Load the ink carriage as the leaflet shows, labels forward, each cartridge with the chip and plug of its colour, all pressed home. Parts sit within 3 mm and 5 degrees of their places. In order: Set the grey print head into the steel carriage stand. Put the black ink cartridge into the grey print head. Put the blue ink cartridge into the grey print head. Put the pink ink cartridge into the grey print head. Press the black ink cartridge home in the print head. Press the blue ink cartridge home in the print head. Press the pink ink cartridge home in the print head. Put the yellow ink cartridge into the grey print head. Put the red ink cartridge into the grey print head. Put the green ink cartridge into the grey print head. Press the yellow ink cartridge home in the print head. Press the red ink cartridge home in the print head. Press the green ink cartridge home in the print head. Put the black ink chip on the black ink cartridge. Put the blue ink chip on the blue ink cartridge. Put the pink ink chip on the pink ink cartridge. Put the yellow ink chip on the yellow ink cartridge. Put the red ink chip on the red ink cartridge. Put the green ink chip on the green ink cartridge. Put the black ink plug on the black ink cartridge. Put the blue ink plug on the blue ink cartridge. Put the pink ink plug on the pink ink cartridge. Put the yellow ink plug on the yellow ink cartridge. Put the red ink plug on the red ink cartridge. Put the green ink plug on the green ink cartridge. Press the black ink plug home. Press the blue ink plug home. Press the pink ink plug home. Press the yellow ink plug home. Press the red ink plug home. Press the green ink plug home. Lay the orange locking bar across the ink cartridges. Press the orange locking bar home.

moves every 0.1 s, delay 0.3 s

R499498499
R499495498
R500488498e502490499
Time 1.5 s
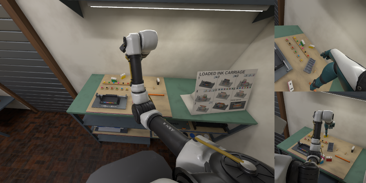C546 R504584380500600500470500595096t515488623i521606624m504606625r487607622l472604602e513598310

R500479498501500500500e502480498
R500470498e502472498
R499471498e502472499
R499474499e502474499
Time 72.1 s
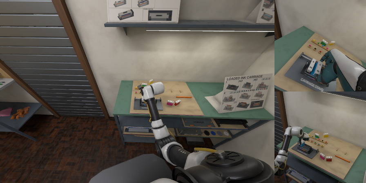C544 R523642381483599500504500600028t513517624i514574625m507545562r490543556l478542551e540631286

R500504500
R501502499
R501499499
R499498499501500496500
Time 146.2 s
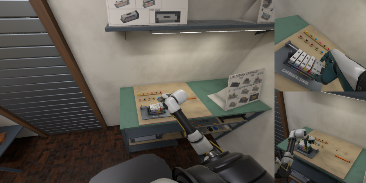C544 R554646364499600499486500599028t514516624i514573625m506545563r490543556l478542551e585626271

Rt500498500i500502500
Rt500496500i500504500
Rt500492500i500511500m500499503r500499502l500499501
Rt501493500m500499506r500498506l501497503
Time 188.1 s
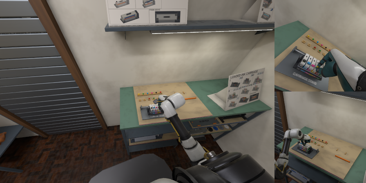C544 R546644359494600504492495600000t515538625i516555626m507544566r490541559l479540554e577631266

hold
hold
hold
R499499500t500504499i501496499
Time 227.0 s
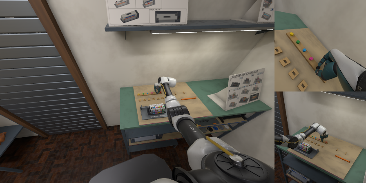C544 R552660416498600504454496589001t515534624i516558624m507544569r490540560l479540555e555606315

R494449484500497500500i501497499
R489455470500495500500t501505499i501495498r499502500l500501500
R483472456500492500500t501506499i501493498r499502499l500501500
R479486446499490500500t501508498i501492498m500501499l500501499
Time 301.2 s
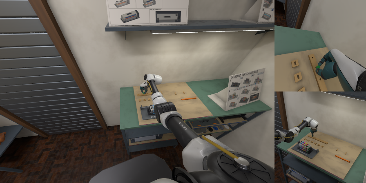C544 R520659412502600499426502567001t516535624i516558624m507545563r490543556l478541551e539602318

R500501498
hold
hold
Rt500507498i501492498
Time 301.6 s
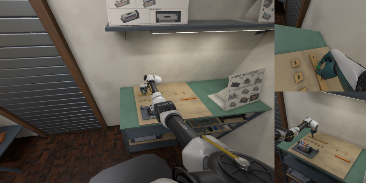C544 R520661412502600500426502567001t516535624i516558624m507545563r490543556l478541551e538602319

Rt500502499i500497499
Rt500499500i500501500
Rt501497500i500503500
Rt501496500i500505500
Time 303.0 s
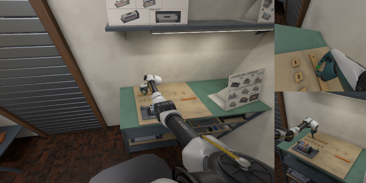C544 R520661412502600499426502567009t516529624i516562624m507545563r490543556l478541551e538601319

R499479499t500498500i500500501m500499502r500499502l500499501
R499477499i500497499m500499506r500499504l500499503
R499481499i500497499l501498507
R500489498i500499500m499500507r500499506
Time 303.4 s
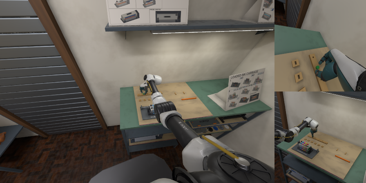C544 R520659411502600499426502567011t515530624i515568626m507545563r490543556l478541551e539603318

Rr500500504
Rm499500505r500501503l500500502
R499498499m500500502r500500502l500500502
Rm500500502
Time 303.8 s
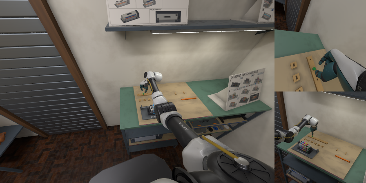C544 R520653412502600500426502567011t515528624i515566625m506543570r490541562l479539557e539603318

R499498499t500504501i500496500r500498502
R500502499501500502500t501511497i502487496m500501500r500499501l501500499
R501506500502500504500t500503500i500497500m500501500r500499501l501500500
R502507500502500503500t501513496i502486496m500500499r500500499l500500499
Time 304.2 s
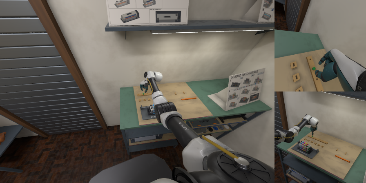C544 R520653412502600499426502567010t515529624i515565626m506543574r490541565l478539559e539603318

R501504500502500502500t499495501i499504501m500500501r500500501l500500501
R500501499t499496501i499505501
Rt499493502r500500501
hold
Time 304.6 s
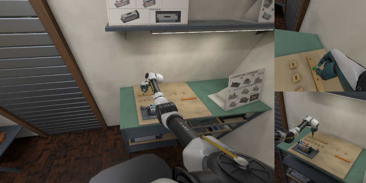C544 R520656412498600502426497567000t516539622i517553623m506544574r490540565l479539559e540603318

hold
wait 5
R498505496501500501500t500498500i500502500
R497511495
R497512495i500502500
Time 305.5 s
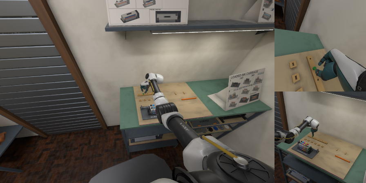C544 R520656412497600502426497567006t515532624i515561625m506544575r490540566l479539560e541604317

R498506498
R499502498
hold
hold
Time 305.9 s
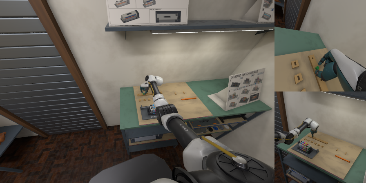C544 R519661412496600503426495567009t515530624i516563625m506544575r490540566l479539560e541605316

R500498498
R500499498
hold
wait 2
Rt500505500i500496500
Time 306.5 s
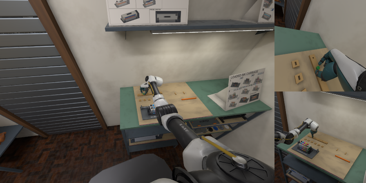C544 R519661411496600503426495567009t515530624i516563625m506544575r490540566l479539560e541605316

hold
Ri500496500
Rt500504499i500497499m500500499r500500499l500500499
Rt501509498i501492498m500500497r500500497l500500498
Rt501512496i502490496l501500497
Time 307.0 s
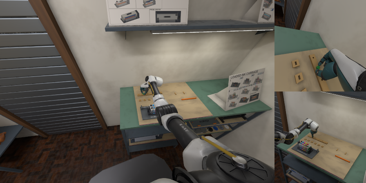C544 R520661411497600503426495567004t515533624i516560625m506544575r490540566l479539560e541605316

Rm500500497r500500497
Ri501491497m500500497r500500497l501501497
Rm500500497r500500497
Rt501510497m500500497r500500497l501501498
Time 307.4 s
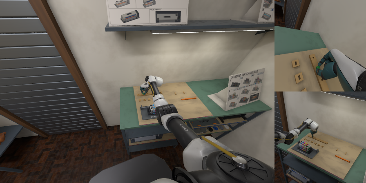C544 R520661411497600503426495567001t515535624i516558625m506544572r490540563l479539557e541605316

R500496498i502490497m500500497r500501497l500500498
R500492498
R500479498m500500497r500501497l500500498
R500460498
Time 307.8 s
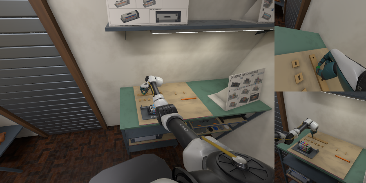C544 R519661411496600503426495567001t515535624i516558625m506544568r490540560l479540554e541605316

R505450492500501499500m500500497r500501498l500501498
R513451481
R524463468499501500500
R534479456499502501500t502510497m500501499r499502499l500501499
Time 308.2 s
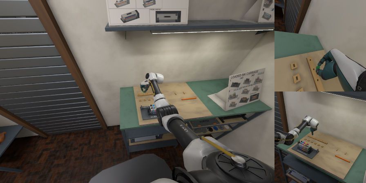C544 R520650411497600503426495567001t515535624i517558625m507544565r490541557l479540552e542606315

R542492446499503500500
R546498440499503500500
R544499441
R539500446499501501500
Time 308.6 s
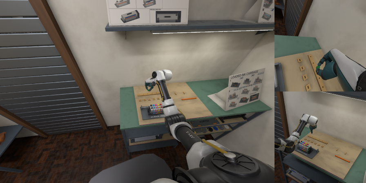C544 R533638394497600504429496570001t515535624i517558625m507545563r490543556l478542551e560618303

R533499454499502501500
R526500464
R517501474
R508506486
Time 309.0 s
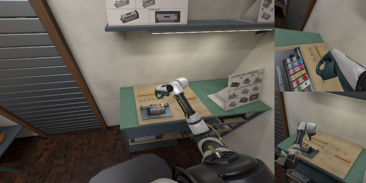C544 R549638373497600504431495572001t515535624i517558625m507545563r490543555l478542550e593615283

R502509495
R499507500
hold
hold
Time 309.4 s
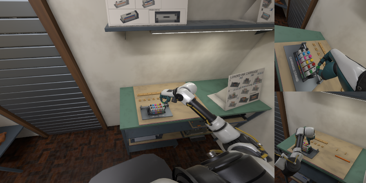C544 R554640366497600503431495572001t515535624i517558625m507545563r490543555l478542550e606606276

hold
hold
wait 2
R498499500
hold
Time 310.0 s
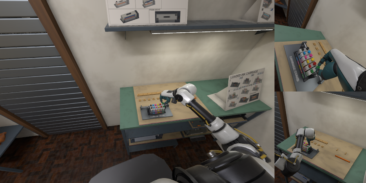C544 R554641366497600503431496572001t515535624i517558625m507545563r490543555l478542550e605606276

R499499500
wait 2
R499500500
R499501500
R499502500
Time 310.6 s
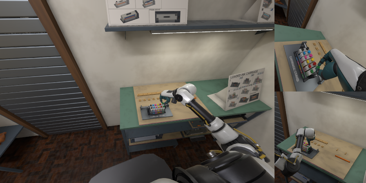C544 R554641366497600503431496572001t515535624i517558625m507545563r490543555l478542550e605606276

R499503499500500499500
R499503499
R499502499
hold
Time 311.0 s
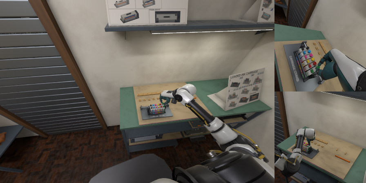C544 R554643366497600503431496572001t515535624i517558625m507545563r490543555l478542550e604608276

Rt503510497
hold
hold
R500500500t502512497i501488496
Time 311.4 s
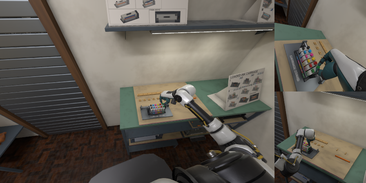C544 R554643366497600503431496572001t515535624i517558625m507545563r490543555l478542550e604608276

R500501500t502515495i502485494
R499502500i502484494
R499504499t502513496i503486495
R500506500i502487495
